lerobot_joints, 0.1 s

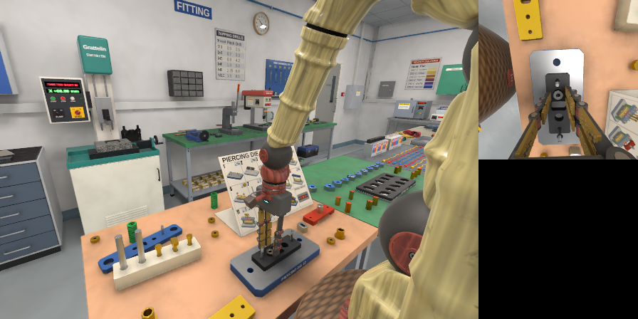R joints 1 -8 41 122 0 25 81, 371 -4 73, 0 0 -100, 99 15 0, 33. Torso joints 239. Base. Camera -43 337 496, 83 -47 -29, -49 -87 1
{"j1.pos": 0.7, "j2.pos": -8.4, "j3.pos": 41.0, "j4.pos": 122.2, "j5.pos": -0.5, "j6.pos": 24.8, "j7.pos": 81.3, "grip.pos": 25, "t1.pos": 239.4, "forward.pos": 0.0, "left.pos": 0.0, "turn_left.pos": 0.0}

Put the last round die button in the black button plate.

{"j1.pos": -0.8, "j2.pos": -9.8, "j3.pos": 37.5, "j4.pos": 121.2, "j5.pos": -0.4, "j6.pos": 30.8, "j7.pos": 82.7, "grip.pos": 25, "t1.pos": 239.4, "forward.pos": 0.0, "left.pos": 0.0, "turn_left.pos": 0.0}
